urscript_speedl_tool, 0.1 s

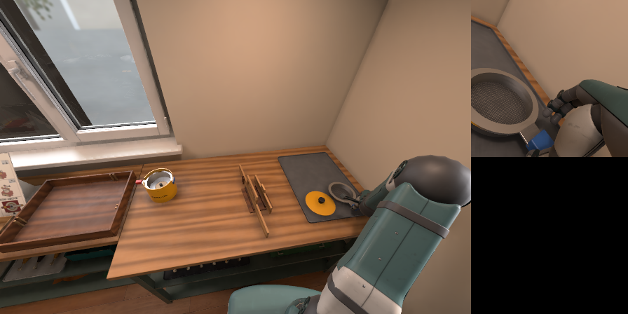R 581 721 471, 10 97 23, 75 -22 62, 50, tips 15 14 124, 24 80 125, 6 80 125. Base. Head 4 42. Camera 769, 0 67 74, 100 0 0

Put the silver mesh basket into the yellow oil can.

speedl(in_tool([-0.047, -0.017, 0.005, 0.17, 0.64, 1.18]), a=5)
rq_move(123)
set_thumb([0.000, 0.000, 0.000])
set_index([0.000, 0.000, 0.000])
set_middle([0.000, 0.000, 0.000])
set_base([0.000, 0.000, 0.00])
set_head([0.00, 0.00])
